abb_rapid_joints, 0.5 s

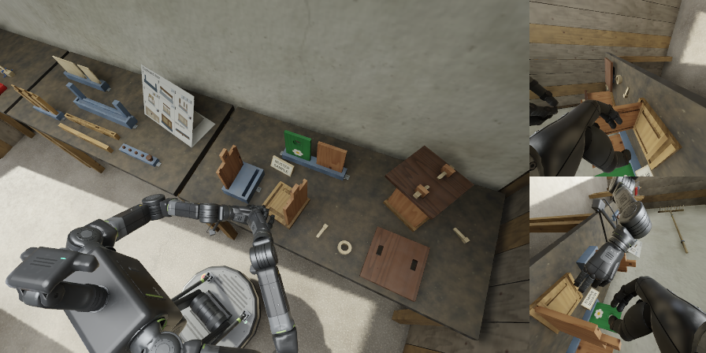R joints 66 55 -60 116 74 -46 -53, 506 -131 271, 75 7 -65, -9 100 1, 13, tips 15 34 123, 23 62 125, 6 62 125, -10 40 66, -21 39 59. L joints 42 17 -56 105 19 -60 -32, 514 -41 141, 75 9 -66, -13 99 0, 46, tips 15 -16 124, 23 -77 125, 6 -77 125, -10 -41 66, -21 -39 60. Torso joints 386. Base. Camera 332 -444 1251, 25 39 -89, 67 -73 -13
T_ROB_R: MoveAbsJ [66.3,55.0,-60.0,116.4,74.0,-46.4,-53.0], vmax, fine, tool0;
T_ROB_R: g_MoveTo 12.8;
T_ROB_R: Set_thumb [15.0,33.8,123.4];
T_ROB_R: Set_index [23.4,61.6,125.1];
T_ROB_R: Set_middle [6.5,61.6,124.8];
T_ROB_R: Set_ring [-10.0,40.3,65.5];
T_ROB_R: Set_little [-21.4,38.8,59.3];
T_ROB_L: MoveAbsJ [42.1,16.5,-56.1,105.4,19.4,-60.0,-32.3], vmax, fine, tool0;
T_ROB_L: g_MoveTo 45.9;
T_ROB_L: Set_thumb [14.7,-16.4,124.4];
T_ROB_L: Set_index [23.4,-77.3,125.0];
T_ROB_L: Set_middle [6.0,-77.2,125.0];
T_ROB_L: Set_ring [-9.9,-40.5,66.1];
T_ROB_L: Set_little [-21.4,-39.3,59.8];
Set_torso [386.4];
Set_base [0.0,0.0,0.0];

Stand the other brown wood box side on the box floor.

T_ROB_R: MoveAbsJ [48.8,60.6,-65.0,125.3,52.2,-33.5,-44.6], vmax, fine, tool0;
T_ROB_R: g_MoveTo 13.5;
T_ROB_R: Set_thumb [15.0,32.5,124.4];
T_ROB_R: Set_index [24.2,61.3,125.7];
T_ROB_R: Set_middle [6.2,61.7,125.0];
T_ROB_R: Set_ring [-9.9,40.1,66.7];
T_ROB_R: Set_little [-20.4,39.0,59.6];
T_ROB_L: MoveAbsJ [49.8,28.3,-46.9,113.1,36.6,-68.1,-35.0], vmax, fine, tool0;
T_ROB_L: g_MoveTo 46.1;
T_ROB_L: Set_thumb [14.8,-16.2,124.4];
T_ROB_L: Set_index [23.4,-77.4,125.0];
T_ROB_L: Set_middle [6.0,-77.8,124.9];
T_ROB_L: Set_little [-20.9,-39.2,59.0];
Set_torso [385.5];
Set_base [0.1,-0.2,0.0];
